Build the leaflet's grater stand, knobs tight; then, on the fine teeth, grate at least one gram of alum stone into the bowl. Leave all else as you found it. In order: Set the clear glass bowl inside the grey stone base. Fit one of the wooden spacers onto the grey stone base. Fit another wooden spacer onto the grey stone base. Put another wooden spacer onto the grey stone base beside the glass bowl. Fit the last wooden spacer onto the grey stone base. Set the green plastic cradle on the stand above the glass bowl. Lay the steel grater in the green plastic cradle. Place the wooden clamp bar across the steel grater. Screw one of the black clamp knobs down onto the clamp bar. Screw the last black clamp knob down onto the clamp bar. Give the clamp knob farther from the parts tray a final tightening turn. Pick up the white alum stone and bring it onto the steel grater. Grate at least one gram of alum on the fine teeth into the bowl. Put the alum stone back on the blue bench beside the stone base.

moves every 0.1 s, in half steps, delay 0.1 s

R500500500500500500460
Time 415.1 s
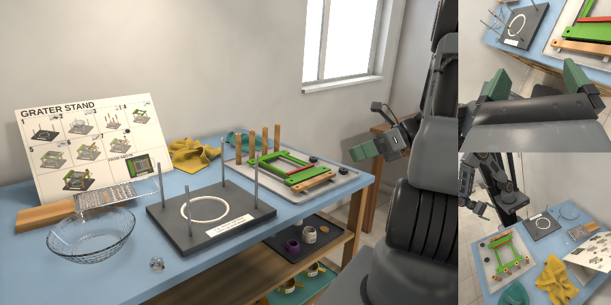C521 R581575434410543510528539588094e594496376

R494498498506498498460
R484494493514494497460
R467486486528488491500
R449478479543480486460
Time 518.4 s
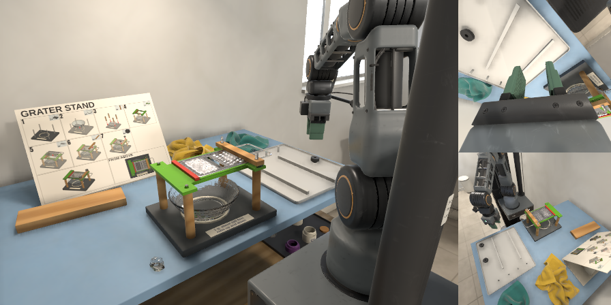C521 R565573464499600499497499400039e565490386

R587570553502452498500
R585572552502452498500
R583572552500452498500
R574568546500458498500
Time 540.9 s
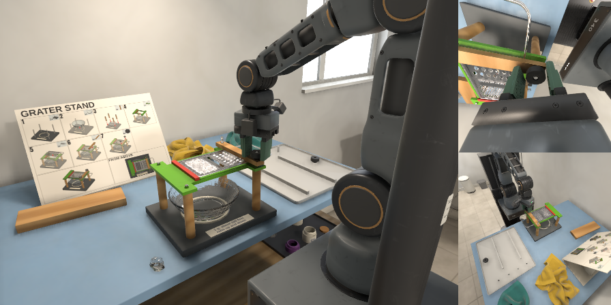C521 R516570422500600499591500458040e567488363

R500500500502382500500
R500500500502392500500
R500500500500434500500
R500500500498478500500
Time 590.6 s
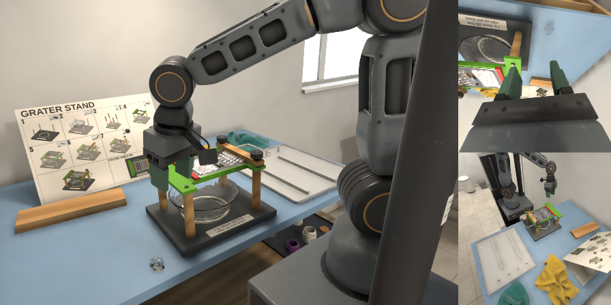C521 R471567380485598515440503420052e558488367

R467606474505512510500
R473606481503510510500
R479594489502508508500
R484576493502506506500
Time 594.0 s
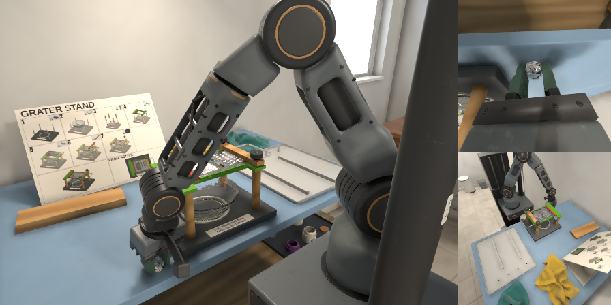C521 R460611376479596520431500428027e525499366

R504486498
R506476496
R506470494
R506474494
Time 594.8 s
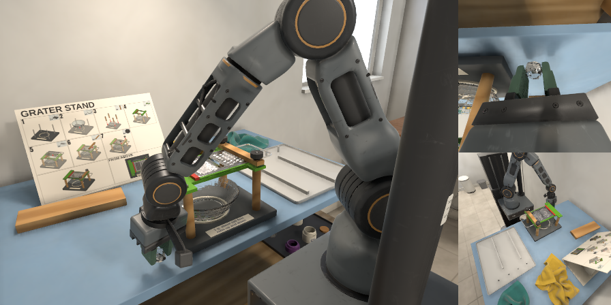C521 R462604375479596520431500428027e531495366

hold
R500486500
R500466500500502500500
R502438500500504500500
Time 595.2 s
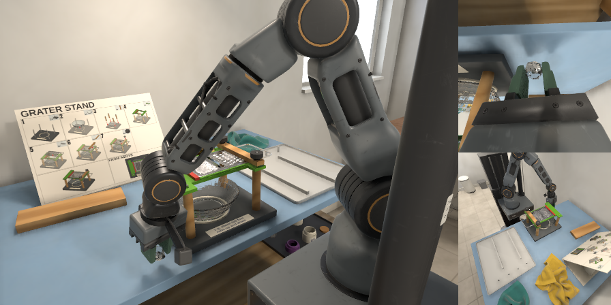C521 R462602375479596520431500428027e532495366

R500412502500506500500
R502392502500506500500
R504386506502508500500
R509398524502508500500
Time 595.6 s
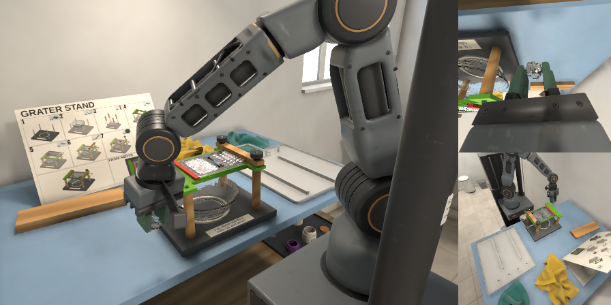C521 R462581375480596521428500431027e543491366

R518418547500508500500
R528450576500508500500
R537474598500508500500
R542490612500508500500
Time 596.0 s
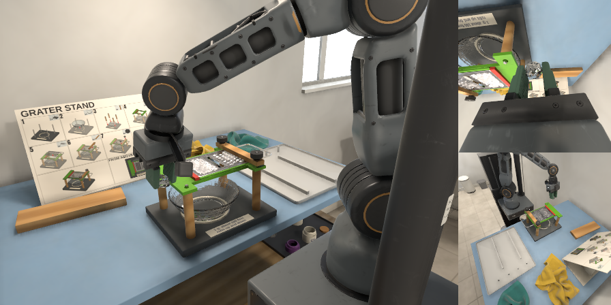C521 R467566388481596522424499435027e554488367

R546500618502508500500
R544508614502508498500
R541514604502506498500
R532522582502504500500
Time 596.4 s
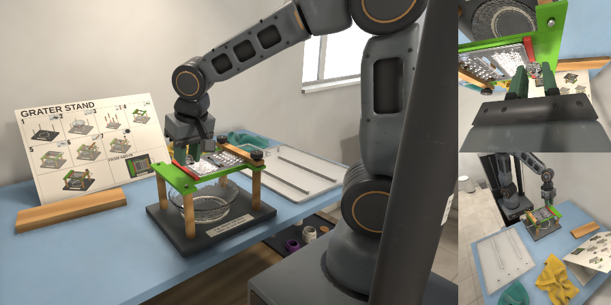C521 R476566412482596523420499440027e557488369

R523530557502504500500
R510530531
R503526512
R502514502
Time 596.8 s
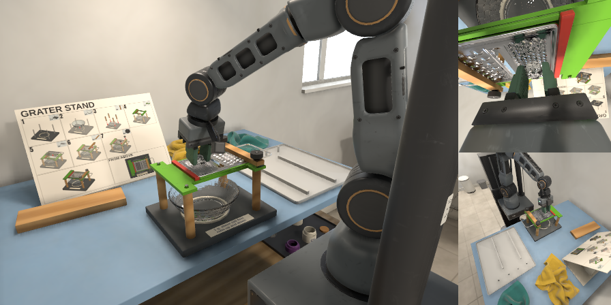C521 R480572423483596524419500441027e555489372

hold
hold
hold
R500500500500500500514
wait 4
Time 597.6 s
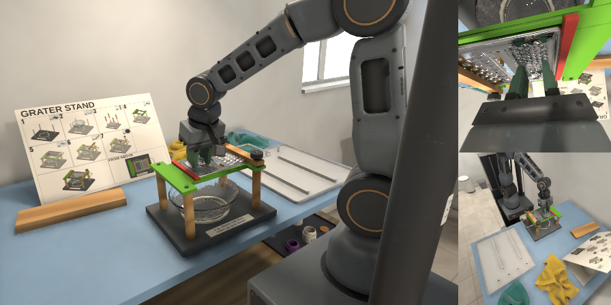C521 R480573423483595524419500441027e554489372

hold
hold
hold
R500498500496500498500
R500496498490500494500
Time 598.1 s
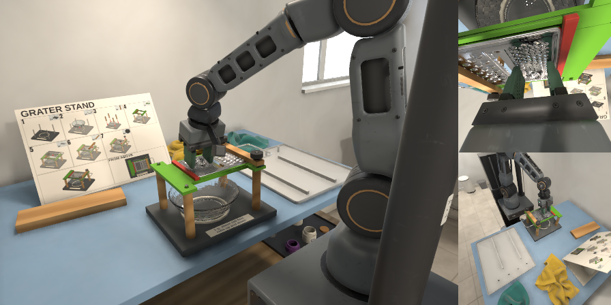C521 R480573423483595524419500441041e554489372

R502490496481500487500
R504484492473500481500
R506482492473500481500
R504486492479500485500
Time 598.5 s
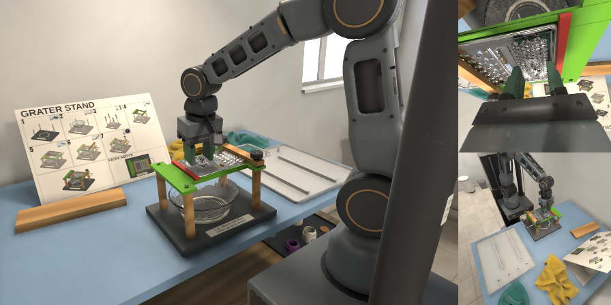C521 R481571422492599511419500442041e551489375

R502492496486500491500
R502496498494500496500
hold
R500500500
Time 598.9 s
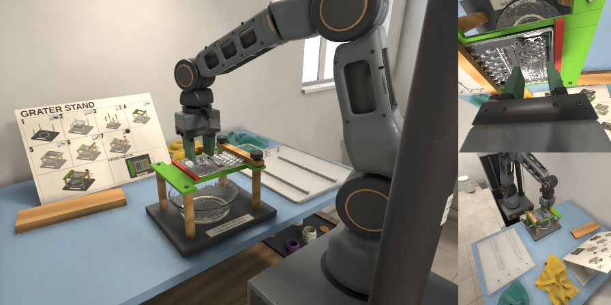C521 R482569421500600500419500442041e548490377

hold
R500500500500500500471
R500500500
hold
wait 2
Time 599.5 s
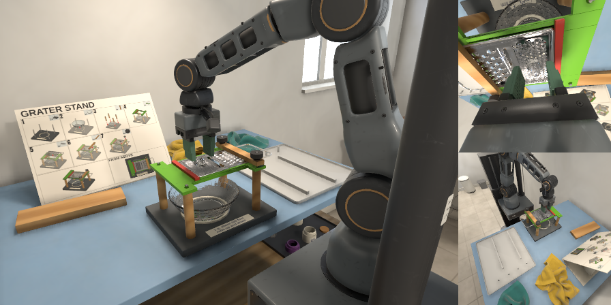C521 R482569421500600500419500442039e548490377

hold
hold
hold
hold
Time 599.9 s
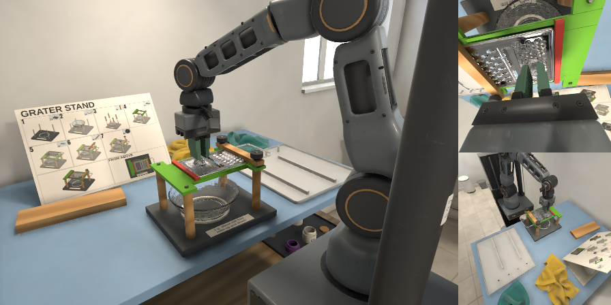C521 R482569421500600500419500442012e548490377

hold
R500506500500500500503
R500512500
R500514500
R500512500
hold
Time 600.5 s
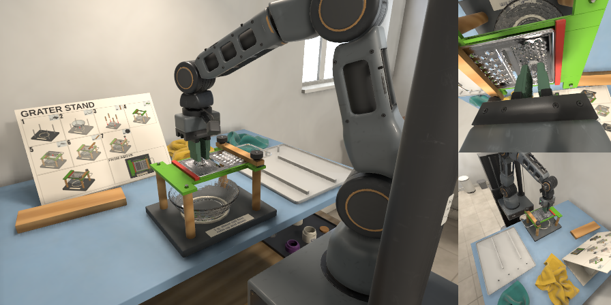C521 R482570421500600500419500442015e548490377

hold
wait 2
R492512494
R485514489
R481516487
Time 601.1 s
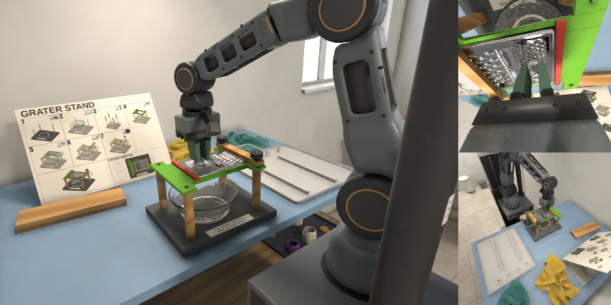C521 R481570421500600501419500442016e547490377

R487518489
R517518511
R541518528
R512516507
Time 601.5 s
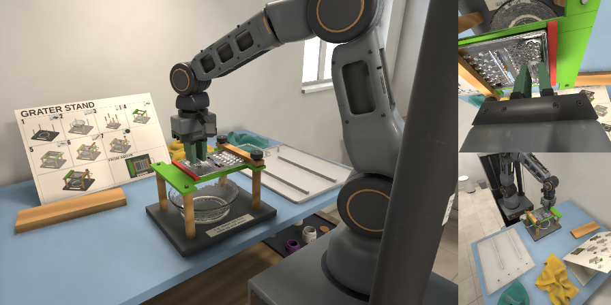C521 R480570420499600501419500442016e547491377

R473516479
R492516494
R531516520
R512516507
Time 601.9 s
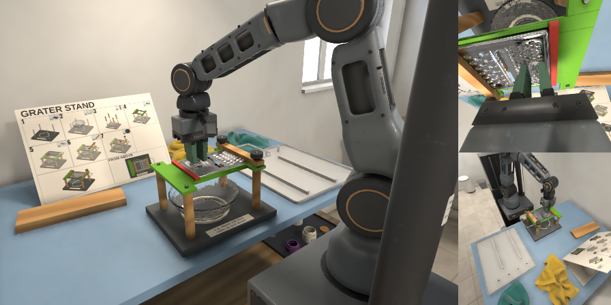C521 R480571420499600501419500441017e547491377

R473516479
R490516494
R531516520
R512516507
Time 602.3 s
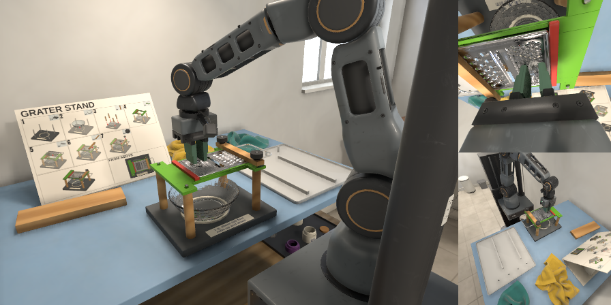C521 R480571420499600501419500441017e547491377

R473516479
R490516494
R531516520
R512516507
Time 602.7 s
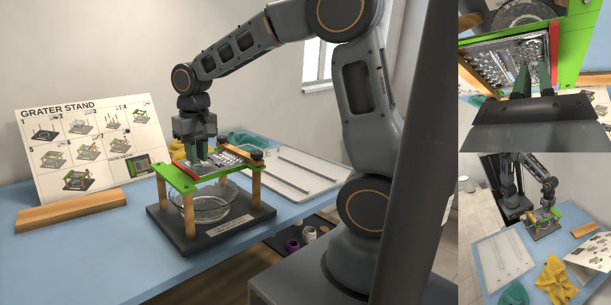C521 R480571420499600501419500441017e547491377

R471516479
R490516494
R531516520
R514516507
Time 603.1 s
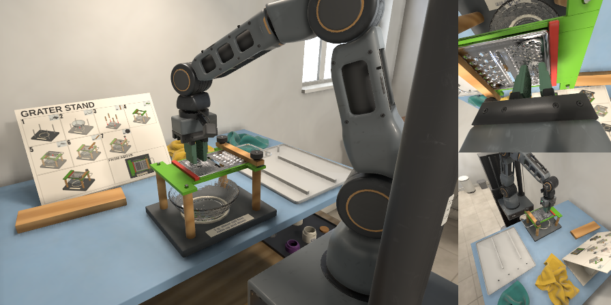C521 R480571420499600501419500441017e547491377

R467516476
R459516472
R483516485
hold
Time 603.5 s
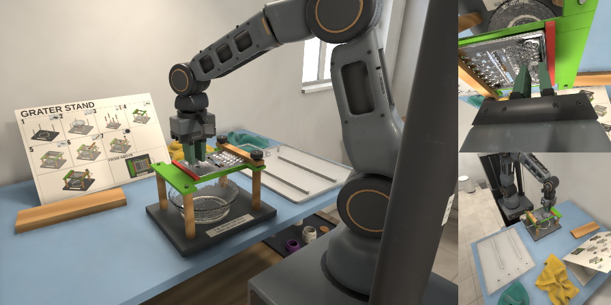C521 R478571419499600501419500442017e546491378

hold
hold
hold
R529516518492500496500
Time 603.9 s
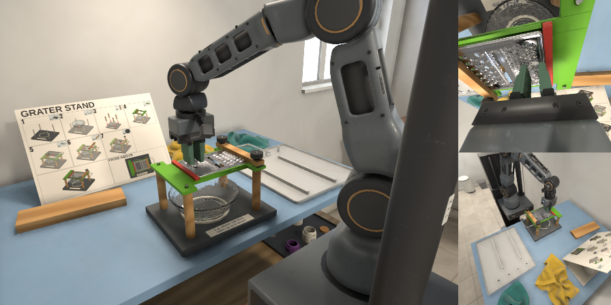C521 R478571419499600501419500442017e546491378

R550516533488500491500
R517516511
R471516481
R490516492
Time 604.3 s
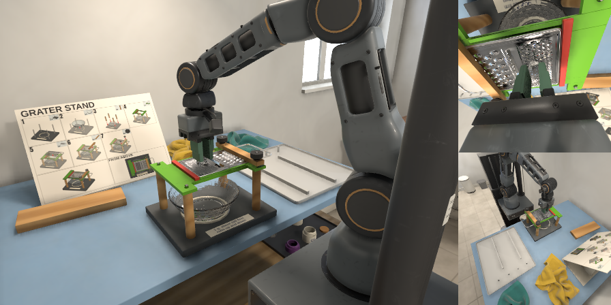C521 R483571422502600496419499442017e546491379

R531516520498500498500
R514516507
R473516479
R490516492
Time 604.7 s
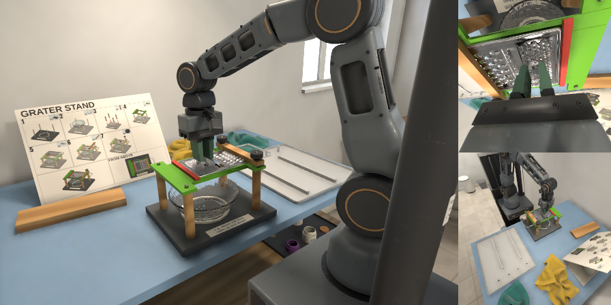C521 R483571422502600496419499442017e546491379

R529516519
R512516507
R473516481
R490516494
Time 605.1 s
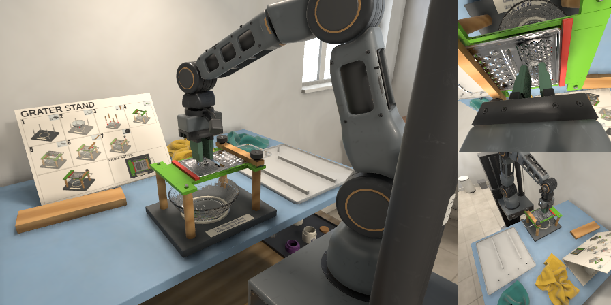C521 R483571422502600496419499442017e546491379

R531516520
R512516507
R471516479
R490516492
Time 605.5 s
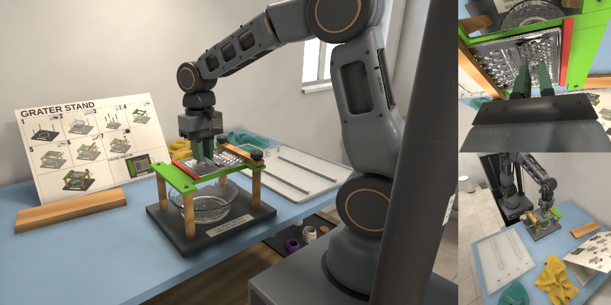C521 R483571422502600496419499442017e546491379

R531516520
R514516509
R473516481
R490516492
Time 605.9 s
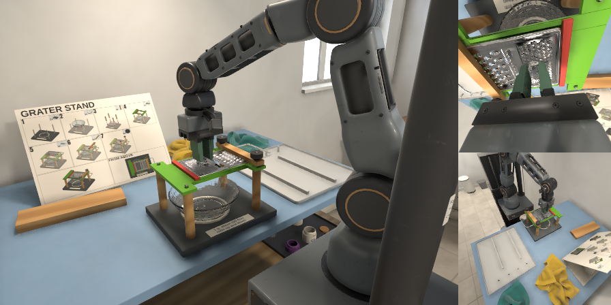C521 R483571422502600496419500442017e546491379

R529516519
R512516507
R473516479
R490516494
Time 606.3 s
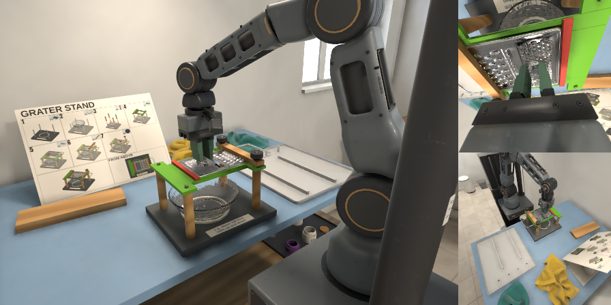C521 R483571422502600496419499442017e546491379

R531516520
R514516509
R473516479
R488516491
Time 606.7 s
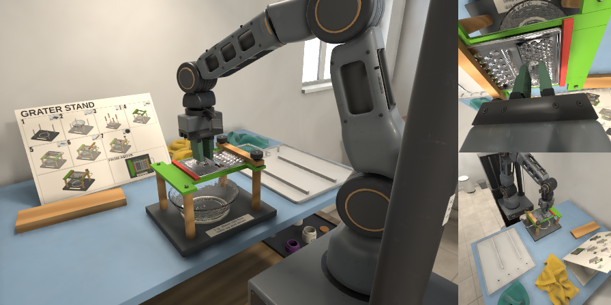C521 R483571422502600496419500442017e546491379

R529516519
R512516507
R469516476
R459516472498500498500
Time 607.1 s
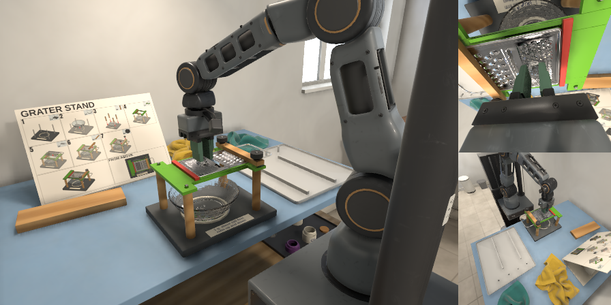C521 R483571422502600496419500442017e546491379

hold
R498516496
hold
hold
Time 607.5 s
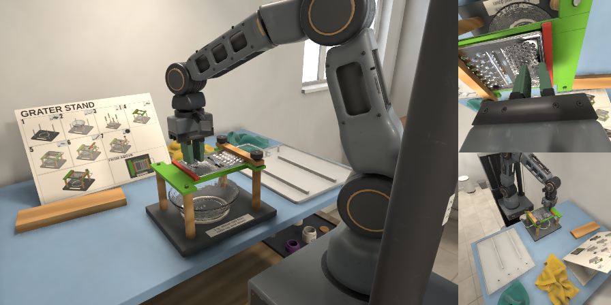C521 R478571419502600496419500442017e544492379

hold
R529518519494500496500
R550518533492500494500
R518518509
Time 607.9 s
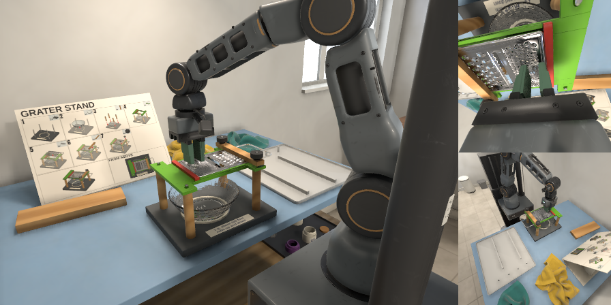C521 R479571420503600495419500442017e544491379

R473518479496500496500
R490518492
R531518520
R512518507
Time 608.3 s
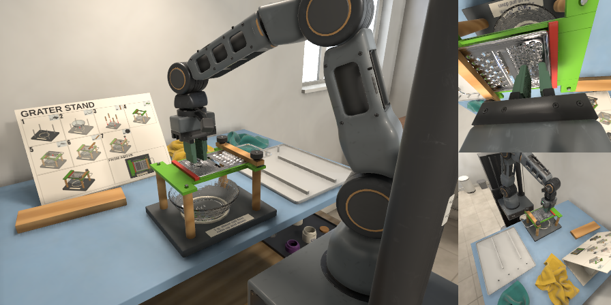C521 R480571420505600493419500442017e544492380

R473518481
R490518492
R529518518
R512518507
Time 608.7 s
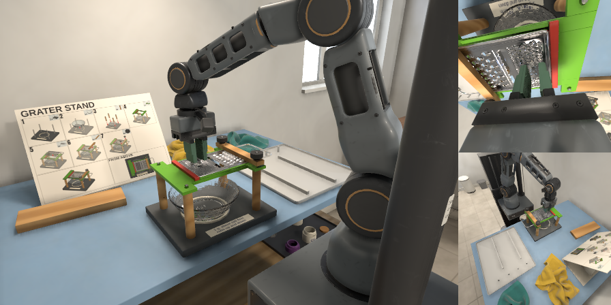C521 R480571420505600493419500442017e544492380

R473518481
R490518492
R531518518
R514518507
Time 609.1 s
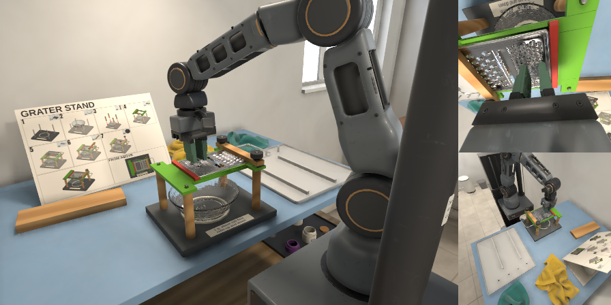C521 R480571420505600493419500442017e544492380

R473518479
R490518492
R529518519
R512518507
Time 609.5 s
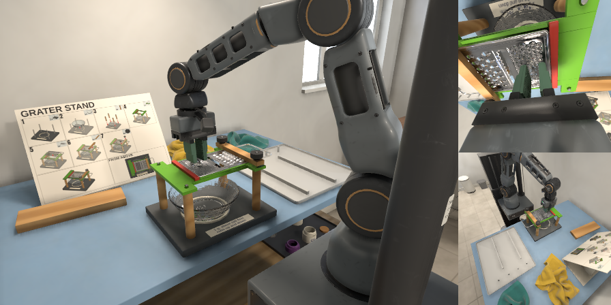C521 R480571420505600493419500442017e544492380

R473518479
R490518492
R529518518
R512518507
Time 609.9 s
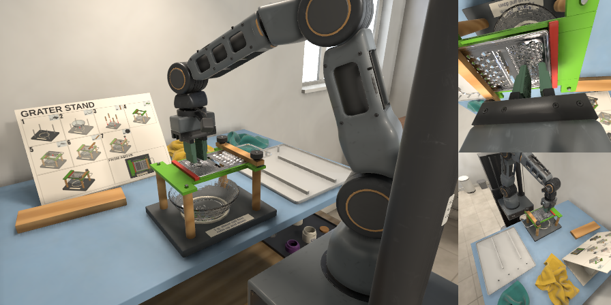C521 R480571420505600493419500442017e544492380

R473518479
R490518492
R531518520
R514518507
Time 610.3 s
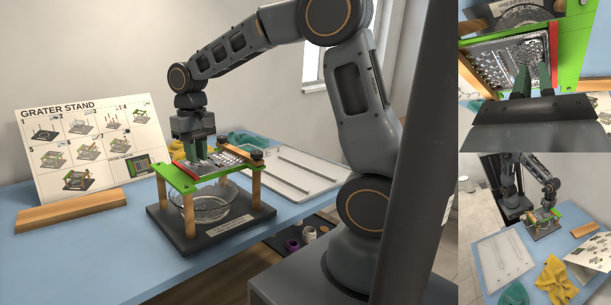C521 R480571420505600493419500442017e544492380

R473518479
R490518492
R529518519
R512518507
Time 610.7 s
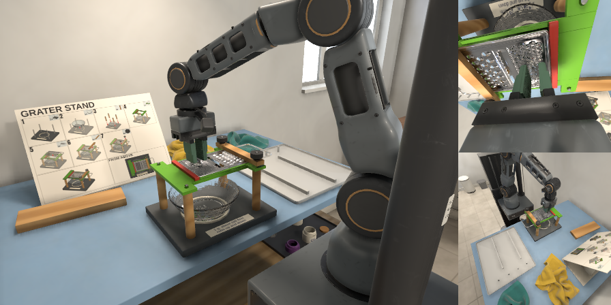C521 R480571420505600493419500442017e544492380

R473518479
R490518492
R529518518
R512518507
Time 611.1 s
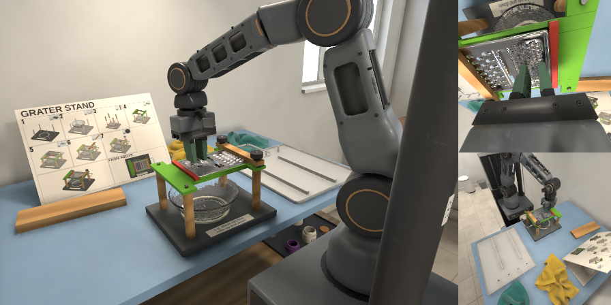C521 R480571420505600493419500442017e544492380

R469518476
R461518470
hold
hold
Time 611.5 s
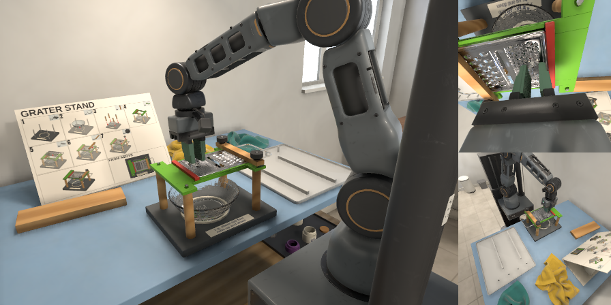C521 R478571419505600493419500442017e543492380

hold
hold
hold
R529518518500500500500
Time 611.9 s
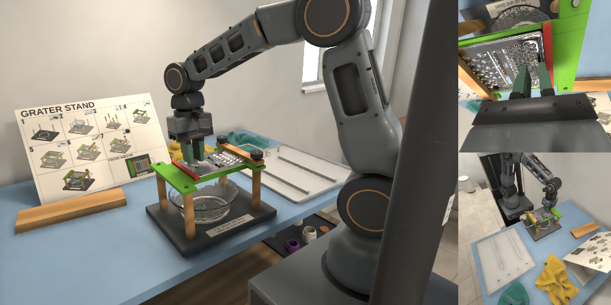C521 R478571419505600493419500442017e543492380

R548518532
R516518509
R473518481
R490518494
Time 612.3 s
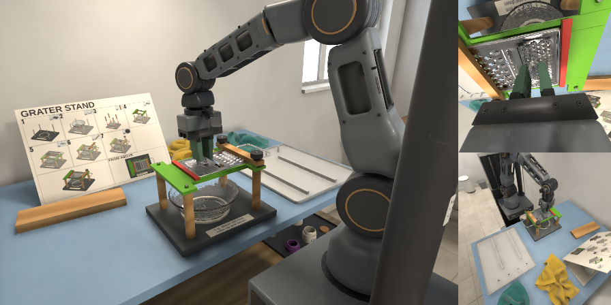C521 R483571422504600494419500442017e545491380

R529518519
R512518507
R473518479
R490518492
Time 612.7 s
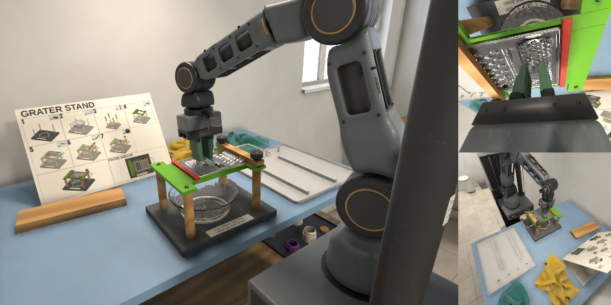C521 R483571422504600494419500442017e545491380

R529518519
R514518507
R473518479
R490516492
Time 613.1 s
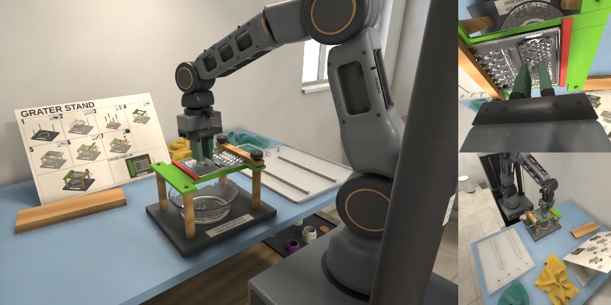C521 R483571422504600494419500442017e545491380

R529518519
R512518507
R473518479
R490516492
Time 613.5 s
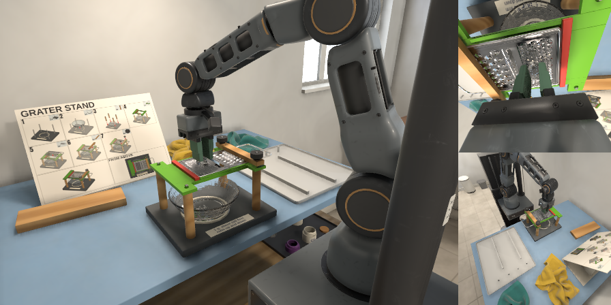C521 R483571422504600494419500442017e545491380

R529518519
R512518507
R473518479
R490516492
